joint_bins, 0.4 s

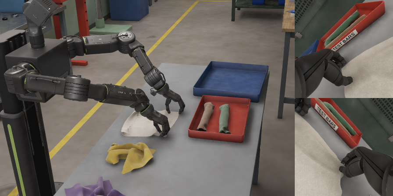R joints 94 14 -119 78 57 -46 78, 634 -17 832, 4 0 -100, 99 15 4, 0, tips 13 37 102, 17 50 104, 3 49 104, -11 45 102, -23 46 92. L joints 92 36 -113 86 53 -54 79, 638 190 833, 1 0 -100, -98 -18 -1, 40, tips 12 -13 104, 18 -65 105, 3 -66 105, -11 -66 102, -24 -68 92. Torso joints 661. Base. Camera 1123 -1535 1757, -31 85 -43, 95 32 -5

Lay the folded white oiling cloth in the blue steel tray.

128 128 128 127 128 128 127 0 128 128 128 128 128 128 128 128 128 128 128 128 128 128 128 128 128 128 127 128 128 128 109 128 123 128 128 130 128 128 129 128 128 133 128 129 133 128 128 128 128 128
